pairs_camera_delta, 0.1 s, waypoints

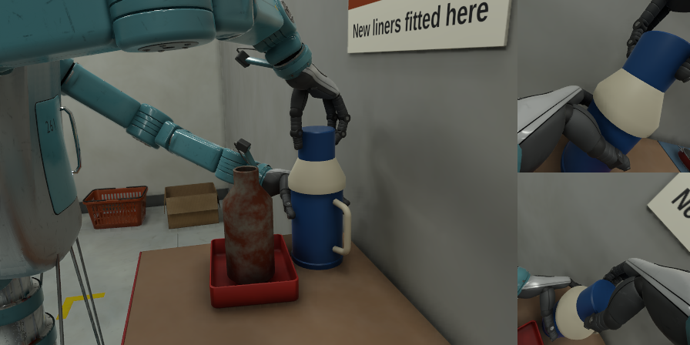R 105 -61 743, 4 96 26, 86 -17 48, 58, tips 14 6 124, 21 78 125, 4 79 125. L 113 68 778, 36 55 -76, -93 14 -34, 94, tips 16 11 123, 22 -101 126, 5 -95 127. Base. Camera 379, -4 -96 -27

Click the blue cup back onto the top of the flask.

R: position x=+0 y=-1 z=+0 rotation rx=+0.1 ry=-0.4 rz=-0.1 grip=+2 thumb thumb_x=+0 thumb_y=-1 thumb_z=+0 index index_x=+0 index_y=+1 index_z=+0 middle middle_x=+0 middle_y=+1 middle_z=+0 | L: position x=+0 y=+2 z=+2 rotation rx=-0.3 ry=+0.0 rz=+0.3 grip=-1 thumb thumb_x=+0 thumb_y=+1 thumb_z=+0 index index_x=+0 index_y=-1 index_z=-1 middle middle_x=+0 middle_y=-1 middle_z=+0 | base forward=+0 left=+0 turn_left=+0.0
